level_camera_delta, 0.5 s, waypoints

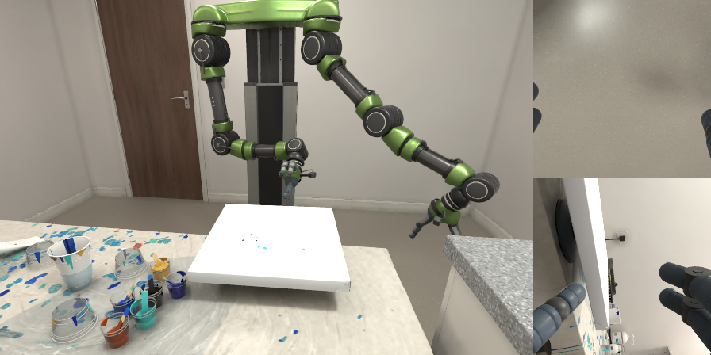R 60 319 831, -24 -8 -97, 4 -100 7, 60, tips 0 -39 146, 12 38 147, -12 38 147. L 548 517 783, -2 100 1, -64 -2 76, 126, tips 0 75 145, 12 -74 147, -12 -74 147. Camera 1182, 0 34 94, 100 1 0

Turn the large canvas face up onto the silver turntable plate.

done
